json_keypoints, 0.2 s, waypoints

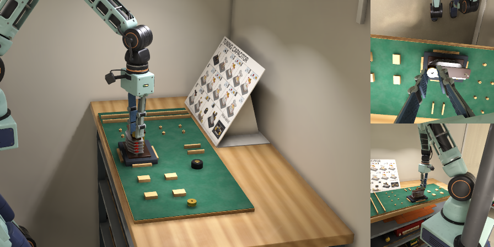R 432 -202 121, -1 0 -100, -14 99 0, 24. Base. Camera -244 -1776 851, 44 81 -38, 89 -46 3
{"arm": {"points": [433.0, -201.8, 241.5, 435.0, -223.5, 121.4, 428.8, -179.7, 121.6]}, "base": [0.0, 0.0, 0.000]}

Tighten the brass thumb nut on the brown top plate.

{"arm": {"points": [433.1, -201.9, 241.5, 432.4, -220.2, 121.4, 431.7, -182.8, 121.6]}, "base": [0.1, 0.0, 0.000]}
